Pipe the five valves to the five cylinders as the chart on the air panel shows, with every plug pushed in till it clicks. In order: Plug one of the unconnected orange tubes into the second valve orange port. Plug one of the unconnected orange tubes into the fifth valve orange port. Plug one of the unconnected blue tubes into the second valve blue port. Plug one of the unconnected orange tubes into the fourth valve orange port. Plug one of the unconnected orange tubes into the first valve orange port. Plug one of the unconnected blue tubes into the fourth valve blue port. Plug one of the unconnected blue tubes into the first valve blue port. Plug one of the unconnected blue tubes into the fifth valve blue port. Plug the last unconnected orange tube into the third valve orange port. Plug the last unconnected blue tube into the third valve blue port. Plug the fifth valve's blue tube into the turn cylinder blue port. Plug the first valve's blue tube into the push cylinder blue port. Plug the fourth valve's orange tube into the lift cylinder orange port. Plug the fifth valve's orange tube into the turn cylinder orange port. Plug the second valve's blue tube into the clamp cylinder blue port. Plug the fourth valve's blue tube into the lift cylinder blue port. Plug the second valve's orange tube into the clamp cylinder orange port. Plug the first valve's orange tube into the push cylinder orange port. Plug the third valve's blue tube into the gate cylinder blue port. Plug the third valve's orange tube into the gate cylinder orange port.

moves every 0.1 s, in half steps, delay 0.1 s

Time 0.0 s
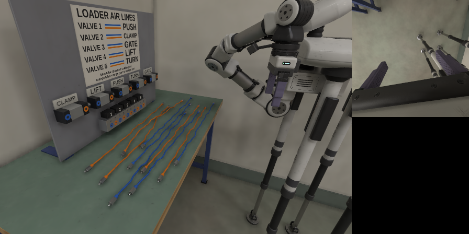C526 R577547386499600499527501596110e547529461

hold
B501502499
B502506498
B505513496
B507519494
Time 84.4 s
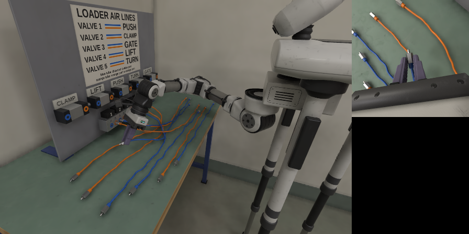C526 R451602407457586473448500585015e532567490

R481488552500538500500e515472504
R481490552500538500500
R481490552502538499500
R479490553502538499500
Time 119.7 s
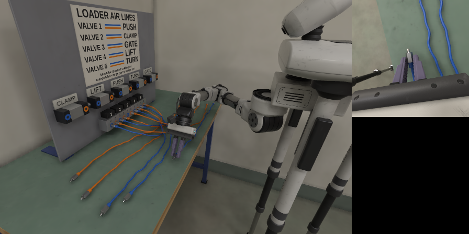C526 R501614403476587456412500548015e563580503

R456458550500538500500
R454464555500538500500
R453472557500538500500
R452478560501538502500
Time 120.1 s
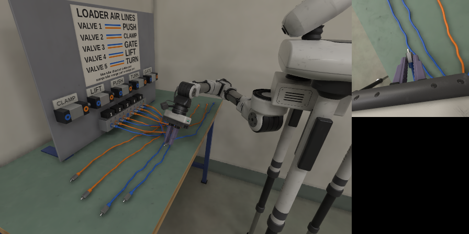C526 R492605414466587463428501569015e567573504

R450482561503538501500e512474502
R451484563502538499500e512470502
R453488562500538500500e508474499
R451490563500538500500e504478498
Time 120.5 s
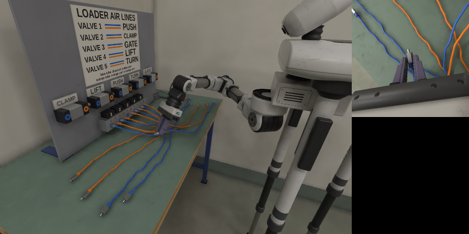C526 R482602427457587475450500587015e570568504

R451492563500538500500e498480496
R451492563502538499500e497478497
R453494564503538501500e493478494
R453494564503538501500e491478493
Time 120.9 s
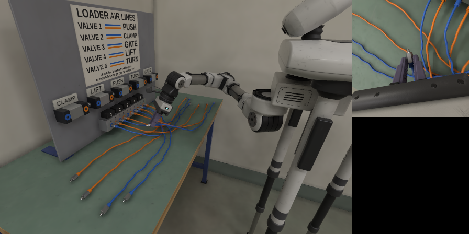C526 R472600440452587487476501597015e569564503

R453494564500538500500e488480492
R453494562500538500500
R453496564501538502500
R454498566503538501500
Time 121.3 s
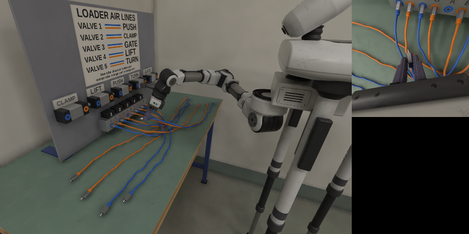C526 R462598453450587501503501600015e565560501

R453500564502538499500e472482486
R455504563500536500500e472486486
R460516559500532500500
R464528553500526500500
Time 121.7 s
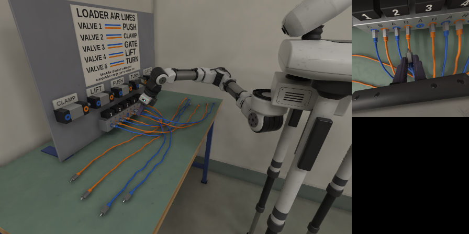C526 R453599467452587514530501596015e560559499

R468532538503514501500
R475534524
R481528512
R488522507
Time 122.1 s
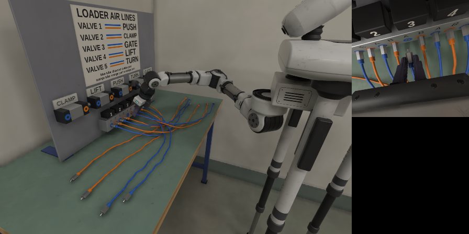C526 R447606474454587519538500592015e556563498

R493512503
hold
hold
hold
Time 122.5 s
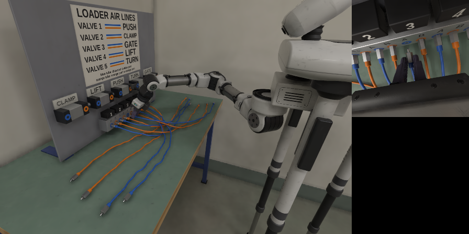C526 R445608475454586519538500593015e555564498

R494498502e497492497
R489498505
R486498504
R486502504
R487502506
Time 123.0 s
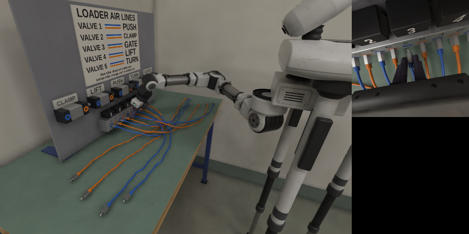C526 R443608476454587519538500593015e553563497

R489502505
R489502505
R485502506
R483502507
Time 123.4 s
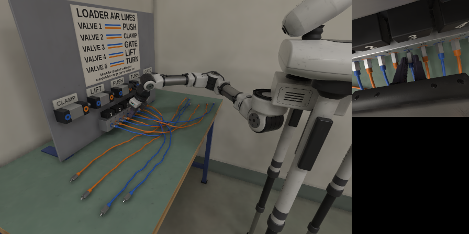C526 R441608477454587519538500593015e552564496

R482504508
hold
hold
R496502502
